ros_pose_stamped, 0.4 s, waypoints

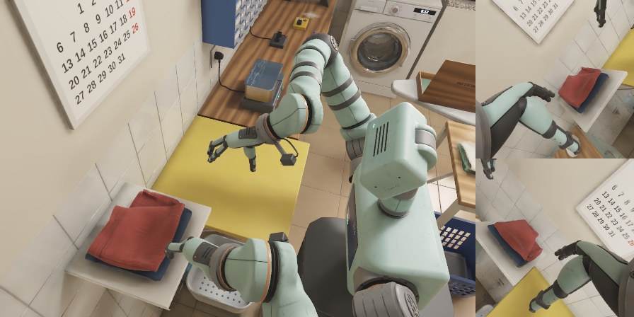R 428 -5 1247, 17 1 -99, 99 4 17, 81, tips 13 -10 103, 18 89 104, 4 90 105. L 441 246 1247, 16 -5 -99, -94 31 -17, 81, tips 12 10 103, 18 -89 104, 3 -89 105. Base. Camera 348 469 1810, 9 -65 -75, -98 -19 4
right_pose: {position: {x: 0.4280, y: -0.0049, z: 1.2474}, orientation: {x: 0.692, y: 0.717, z: 0.061, w: 0.057}}
right_gripper: {position: 0.0806}
right_thumb: {thumb_x: 0.0126, thumb_y: -0.0102, thumb_z: 0.1032}
right_index: {index_x: 0.0178, index_y: 0.0889, index_z: 0.1043}
right_middle: {middle_x: 0.0035, middle_y: 0.0895, middle_z: 0.1054}
left_pose: {position: {x: 0.4408, y: 0.2456, z: 1.2470}, orientation: {x: -0.584, y: 0.808, z: -0.067, w: 0.051}}
left_gripper: {position: 0.0806}
left_thumb: {thumb_x: 0.0124, thumb_y: 0.0104, thumb_z: 0.1033}
left_index: {index_x: 0.0180, index_y: -0.0890, index_z: 0.1043}
left_middle: {middle_x: 0.0030, middle_y: -0.0892, middle_z: 0.1052}
base: {forward: 0.0000, left: 0.0000, turn_left: 0.000}

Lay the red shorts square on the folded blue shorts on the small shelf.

finished: true
